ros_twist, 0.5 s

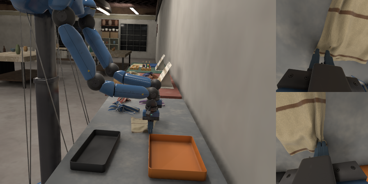R 542 -128 813, 0 0 -100, 100 0 0, 1. L 566 95 823, 0 0 -100, -100 1 0, 18. Base. Camera 523 -1439 1342, -4 97 -22, 100 5 4

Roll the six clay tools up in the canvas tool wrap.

right_twist: {linear: {x: 0.000, y: 0.000, z: 0.000}, angular: {x: 0.00, y: 0.00, z: 0.00}}
right_gripper: {position: 0.000}
left_twist: {linear: {x: 0.002, y: 0.001, z: -0.020}, angular: {x: 0.00, y: 0.00, z: 0.00}}
left_gripper: {position: 0.021}
cmd_vel: {linear: {x: 0.000, y: 0.000}, angular: {z: 0.000}}
